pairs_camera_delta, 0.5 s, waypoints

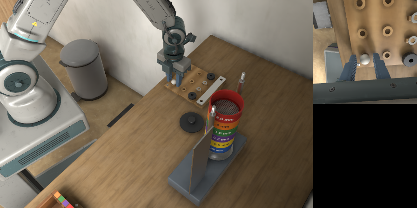R 64 -85 1064, 5 61 79, 76 49 -43, 32. Base. Camera 822, -5 -61 -79

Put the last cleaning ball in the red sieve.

position x=+0 y=-3 z=-4 grip=-17 | base forward=+0 left=+0 turn_left=+0.0
